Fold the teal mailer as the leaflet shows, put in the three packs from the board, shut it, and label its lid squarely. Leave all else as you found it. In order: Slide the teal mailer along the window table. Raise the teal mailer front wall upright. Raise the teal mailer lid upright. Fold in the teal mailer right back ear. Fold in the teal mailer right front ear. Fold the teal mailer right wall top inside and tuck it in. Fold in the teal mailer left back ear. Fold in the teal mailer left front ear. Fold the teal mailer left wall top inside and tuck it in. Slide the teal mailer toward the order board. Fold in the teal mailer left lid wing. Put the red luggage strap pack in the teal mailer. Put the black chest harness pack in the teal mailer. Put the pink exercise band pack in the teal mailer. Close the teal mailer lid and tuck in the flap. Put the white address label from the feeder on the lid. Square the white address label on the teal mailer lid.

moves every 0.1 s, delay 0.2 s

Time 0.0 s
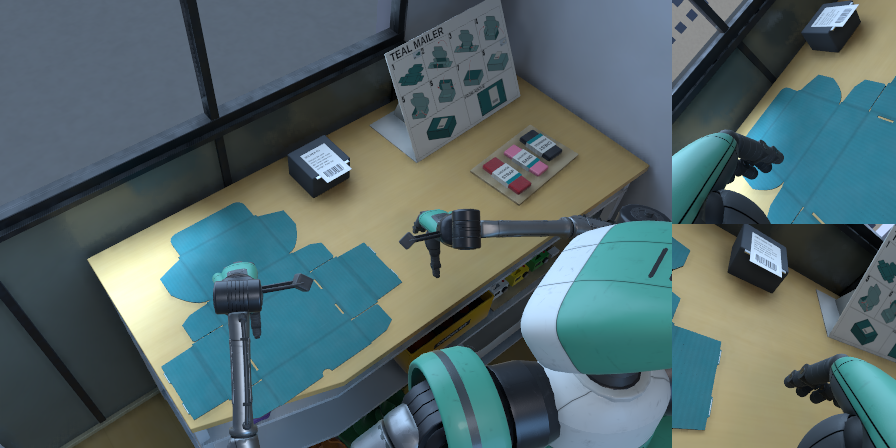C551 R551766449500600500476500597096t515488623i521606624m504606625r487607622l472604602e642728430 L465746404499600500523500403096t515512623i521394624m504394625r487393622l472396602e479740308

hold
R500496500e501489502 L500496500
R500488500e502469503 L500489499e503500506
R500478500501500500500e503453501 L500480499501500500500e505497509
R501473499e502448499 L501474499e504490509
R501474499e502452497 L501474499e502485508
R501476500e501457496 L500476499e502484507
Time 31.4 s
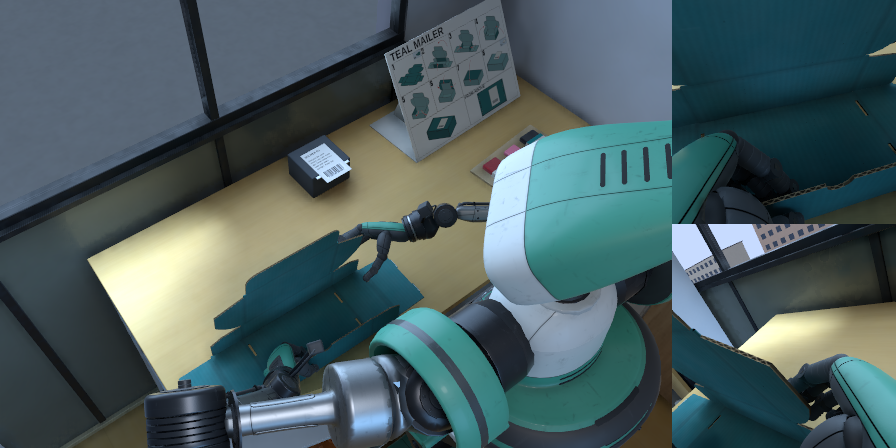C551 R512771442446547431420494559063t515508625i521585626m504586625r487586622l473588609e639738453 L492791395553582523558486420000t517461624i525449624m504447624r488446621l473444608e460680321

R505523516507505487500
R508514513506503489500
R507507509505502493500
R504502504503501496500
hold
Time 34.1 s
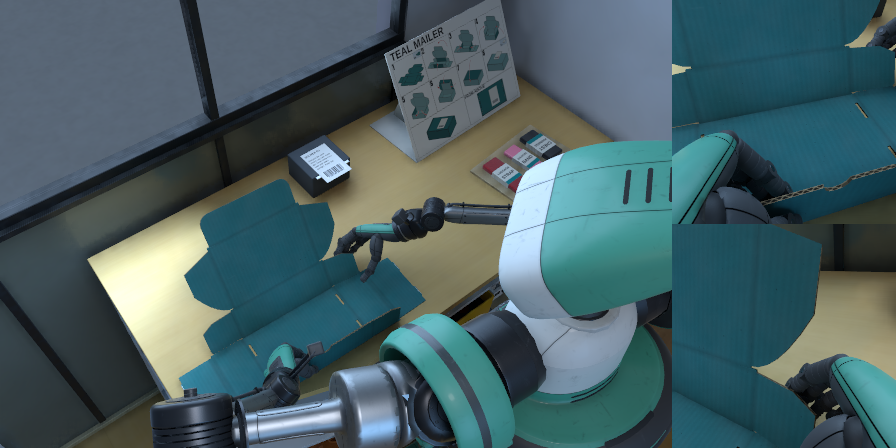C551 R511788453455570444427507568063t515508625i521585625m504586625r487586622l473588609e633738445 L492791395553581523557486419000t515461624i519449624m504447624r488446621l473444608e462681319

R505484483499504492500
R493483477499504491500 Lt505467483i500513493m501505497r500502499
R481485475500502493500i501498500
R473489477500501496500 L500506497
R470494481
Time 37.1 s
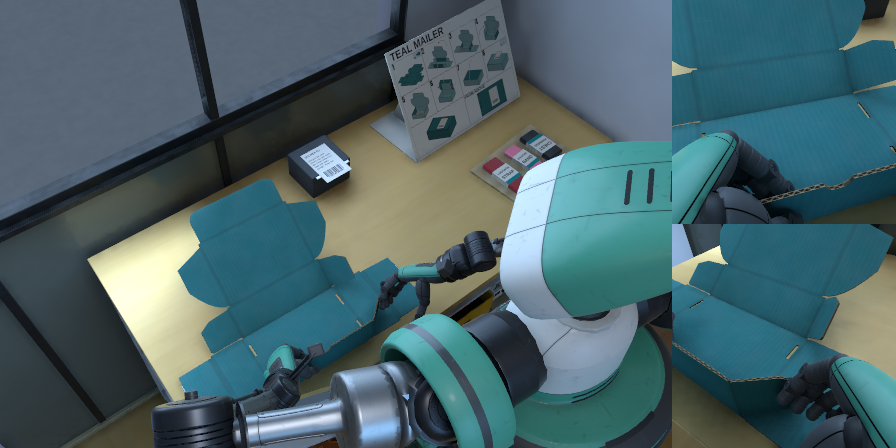C551 R534786423471582450422509562062t515508625i521584625m504585625r487586622l473588609e652737441 L492792395553581524558487419000t516461624i521450624m505448624r488446621l473444608e462682319

R474495480502507496500
R482490481502506497500i500502500
R493480492
R502473503500500500500
R506474510e505488513
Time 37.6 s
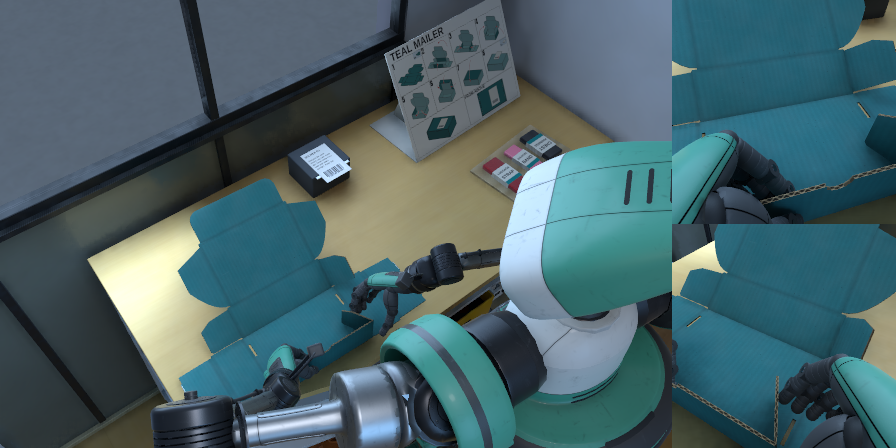C551 R520783417471585456430512570063t515508625i521586625m504586625r487586622l473588609e635745438 L492792395553581524558487419000t516461624i521450624m505448624r488446621l473444608e462681319

R506481509
R503490506500499500500i500499500
hold
hold
hold
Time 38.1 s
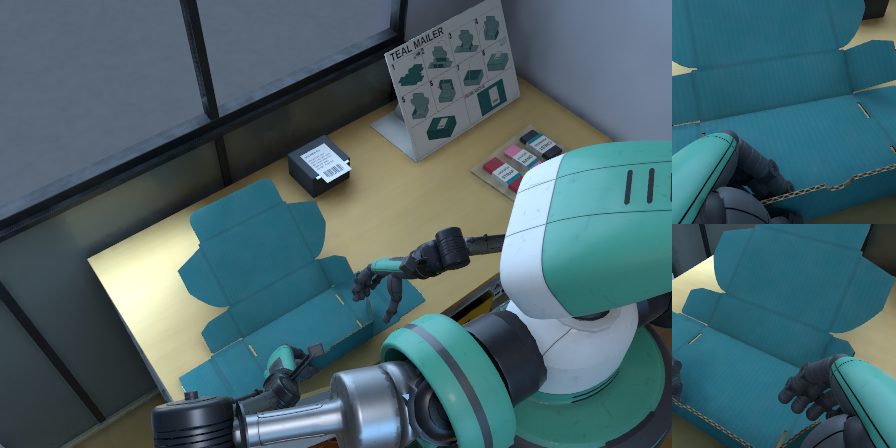C551 R522773419471585457430512570063t515508625i521586625m504586625r487586622l473588609e636742442 L492792395553581524558487419000t516461624i521450624m505448624r488446621l473444608e462682319

Lt501470485m500507497r500505497
hold
R498500501
hold
R499500501
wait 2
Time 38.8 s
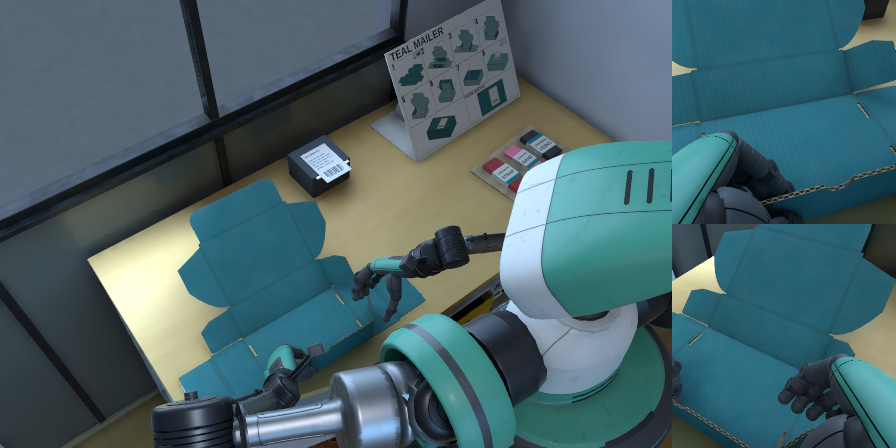C551 R521773419471585457429512570063t515508625i521586625m504586625r487586622l473588609e636742442 L492792395553581524558487419000t516462624i521450624m504448623r488446620l473444608e462682319

R502500502497501502500 L501504498
R505500504494501503500 L501502498
R510500507491503505500 L502500498500499500500
R514499509487504508500 L502497499500498500500
R517498511485505509500 L503493499500498501500
R518498511484505510500t500501500 L503491500500498501500m501508496
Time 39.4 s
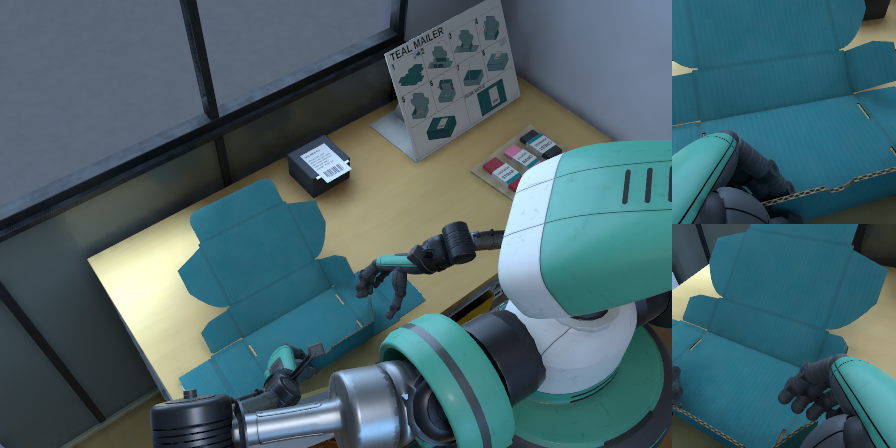C551 R524772421465579449431515571063t515508625i521586625m504586625r487586622l473588609e641741441 L492792395553581525558487420000t515461624i521450624m504448624r488446621l473444608e462681319

R518498510484505510500 L503490501501498501500
R518499510483505510500 L503491501501498500500
R518499511483506509500 L502491500501497500500
R518499511484506509500 L502491500500497500500
R517499510484505510500 L502490501500498501500
